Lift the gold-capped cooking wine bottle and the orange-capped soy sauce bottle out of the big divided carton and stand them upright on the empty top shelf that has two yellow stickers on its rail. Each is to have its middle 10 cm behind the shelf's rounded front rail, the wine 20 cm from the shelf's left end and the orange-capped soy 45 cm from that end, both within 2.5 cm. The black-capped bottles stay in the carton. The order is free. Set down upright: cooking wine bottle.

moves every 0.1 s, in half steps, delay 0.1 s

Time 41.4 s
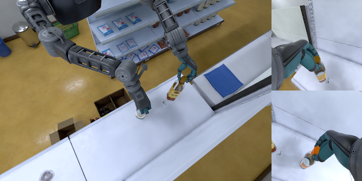C565 R524664310514599507546500411028t515524624i521566625m504568625r488562622e422621366 L577659342490589456402500521026t515474624i521435625m504433625r488440622e528620456

hold
hold
hold
R499510497 L501512498501500498500
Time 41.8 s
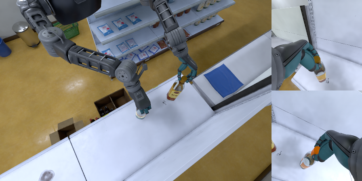C565 R524664310514599507546500411028t515524624i521566625m504568625r488562622e422621366 L577659342490589456402500521026t515474624i521435625m504433625r488440622e528620456

R500522496 L501524498504500498500
R499528494 L499530497
R500524496 L501526498503500499500
R499522497 L503522499
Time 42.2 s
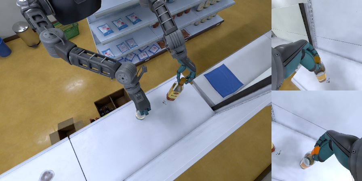C565 R524669309514599507546500411028t515524624i521566625m504568625r488562622e423624366 L577664342491590457402501521026t515474624i521435625m504433625r488440622e527622455

R500522500 L500518500
R497524501 L499514502
R496522502501500503500 Lt501483496i500512496m500506498
L498512503
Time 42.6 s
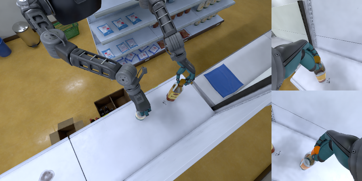C565 R525669309515599507546499411028t515524624i521566625m504568624r488562622e423624366 L578666341492590457402501521026t516474624i521435625m504433625r488440622e527623455

L498512503503500499500
hold
hold
R494512501 L498508503
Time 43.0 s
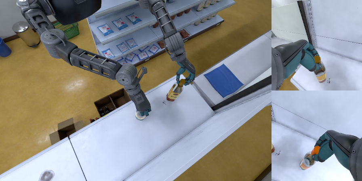C565 R525669309515599507546499411028t516524624i521566625m504568624r488562622e423624366 L577666341492590458402501522026t516475624i521435625m504434625r488440622e527623454

R494506501t500515497i499495499m501494498 L498506503t500486497i499508498m500504499
R496506502t500505499i500498499m500498499 Lt500495499i500503499m500501499
R499506502t500499500i500501500m500501500r500501500 Lt500501500i500499500m500499500r500499500
Rt500497500i500503500m500503500r500504500 L499506502t500503500i500497500m500497500r500496500
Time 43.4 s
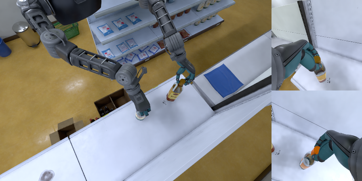C565 R524669309514599507546500411030t516523624i521567625m504569625r488562622e423624366 L577666342492590458402501522027t516476624i522435625m504433625r488439622e527623454

Rt500495500i500505500m500505500r500506500 Lt500505500i500495500m500495500r500494500
Rt500488500i500515500m500513500r500518500 Lt499511500i500486500m500488500r500486500
Rt500490500i500512500m500510500 Lt499508500i500489500m500490500
Rt499495500r500511500 Lt499504500r500488500
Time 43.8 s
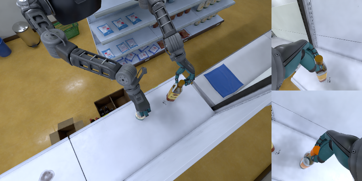C565 R524670309514599507546500411049t516514624i521577625m504578625r488575622e423624366 L577667342492591458402501521045t516484624i522424625m504424625r488429622e527623454

hold
hold
R499496502t500496500i500505500m500505501r500506500 L500496500t500505500i499495500m500495500r500494500
R498480503t500490500i500510500m500510501r500511500 L498480503t500513500i499487500m500488500r500487500
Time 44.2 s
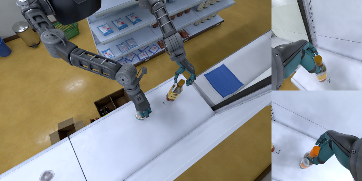C565 R524670309514599507546500411055t515512624i521581625m504582625r488582622e423624366 L577667342492591458402501521050t515486624i522421625m504420625r488420622e527623454

R495460509501500498500 L495460509497500501500
R487450520504500493500 L488448523492500502500t500507500i500493500
R477452533507500485500 L479452541488500504500
R469470542511500479500 L470468559481500505500m500499501
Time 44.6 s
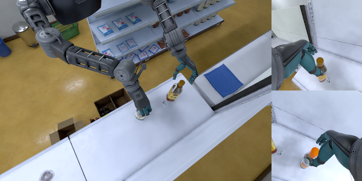C565 R522661312517598509546500411074t515502624i521591625m504591626r488592622e414619361 L575658345491589455402501521074t515498624i521408625m504409625r488408622e534616464

R466486547514500473500 L462484568472500507500
R463496552517500473500 L458494575469498509500
R461496556516498470500e404508469 L455496576469500509500
R461496556516498470500e409510477 L457496577469500509500
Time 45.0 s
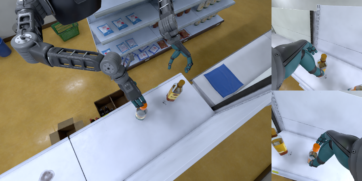C565 R515657323536592518546499411075t515502624i521591625m504591626r488592622e393619352 L567654359489577437402502520075t515498624i521408625m504408626r488408622e545615489

R461498556516500470500 L458496575469500509500
R463498557518500471500 L462496566473500509500e515520587
R464496555518498471500 L469496554477500507500e508516571
R468496548514498473500 L482498533485500505500
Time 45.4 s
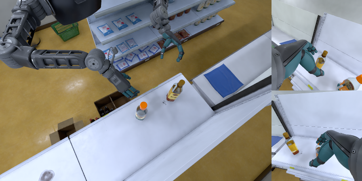C565 R507656335555579528546499411075t515502624i521591625m504591626r488592622e376623349 L558652373485561422402501519075t515498624i521408625m504408626r488408622e549620508

R473498540512500477500
R484498526508500486500
hold
L500500500
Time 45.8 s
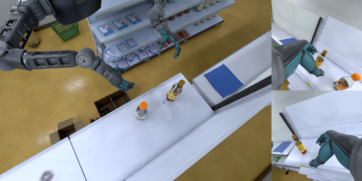C565 R503655343565568533546500411075t515502624i521591625m504591626r488592622e369626349 L556652376484557420402500519075t515498624i521408625m504408626r488408622e549620510

hold
hold
hold
hold
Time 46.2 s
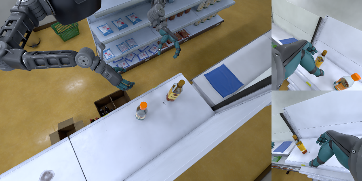C565 R503655343565568534546500411075t515502624i521591625m504591626r488592622e369626349 L556652376484558420402500519075t515498624i521408625m504408626r488408622e549620510

hold
hold
hold
hold
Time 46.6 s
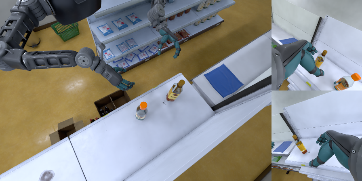C565 R503655343565568534546500411075t515502624i521591625m504591626r488592622e369626349 L556652376484558420402500519075t515498624i521408625m504408626r488408622e549620510

hold
hold
hold
hold
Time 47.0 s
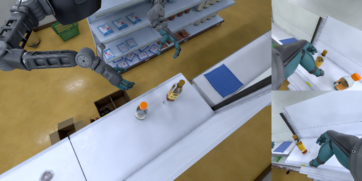C565 R503655343565568534546500411075t515502624i521591625m504591626r488592622e369626349 L556652376484558420402500519075t515498624i521408625m504408626r488408622e549620510

done
